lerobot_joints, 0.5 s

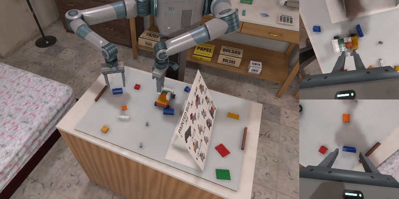R joints 91 72 -100 120 -95 82 40, 484 -408 940, 0 0 -100, 15 -99 0, 86. L joints 106 -4 -112 84 -71 70 148, 565 -135 993, 0 0 -100, 92 -40 0, 31. Torso joints 737. Base. Camera 1431 -173 1876, -66 -2 -75, -1 100 -2
{"right_j1.pos": 91.0, "right_j2.pos": 71.7, "right_j3.pos": -99.8, "right_j4.pos": 120.3, "right_j5.pos": -94.5, "right_j6.pos": 81.9, "right_j7.pos": 40.0, "right_grip.pos": 67, "left_j1.pos": 106.2, "left_j2.pos": -3.8, "left_j3.pos": -111.6, "left_j4.pos": 84.3, "left_j5.pos": -70.7, "left_j6.pos": 69.6, "left_j7.pos": 148.3, "left_grip.pos": 24, "t1.pos": 736.6, "forward.pos": 0.0, "left.pos": 0.0, "turn_left.pos": 0.0}

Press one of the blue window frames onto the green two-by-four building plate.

{"right_j1.pos": 88.1, "right_j2.pos": 70.8, "right_j3.pos": -100.8, "right_j4.pos": 118.9, "right_j5.pos": -97.1, "right_j6.pos": 78.9, "right_j7.pos": 40.0, "right_grip.pos": 67, "left_j1.pos": 105.2, "left_j2.pos": -3.9, "left_j3.pos": -112.4, "left_j4.pos": 84.1, "left_j5.pos": -71.6, "left_j6.pos": 68.8, "left_j7.pos": 148.3, "left_grip.pos": 16, "t1.pos": 736.5, "forward.pos": 0.0, "left.pos": 0.0, "turn_left.pos": 0.0}
